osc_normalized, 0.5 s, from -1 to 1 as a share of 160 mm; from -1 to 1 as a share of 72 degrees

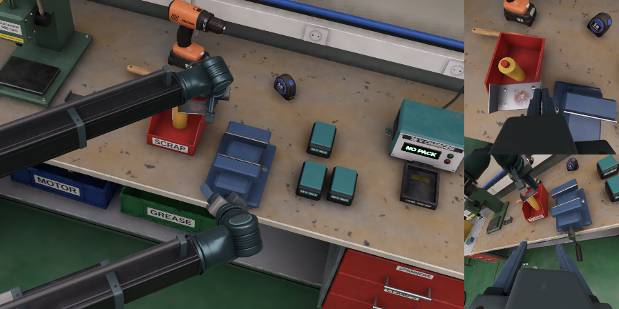R 762 -7 1072, 22 79 -58, 57 -58 -58, 52. L 931 312 999, 23 41 -88, 87 -50 0, 2. Camera 292 -705 2206, 38 53 -76, 87 -49 9

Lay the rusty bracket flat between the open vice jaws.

[0.000, 0.000, 0.000, 0.000, 0.000, 0.000, -0.29, 0.298, -0.745, -0.003, 0.006, 0.000, -0.159, 1.00]
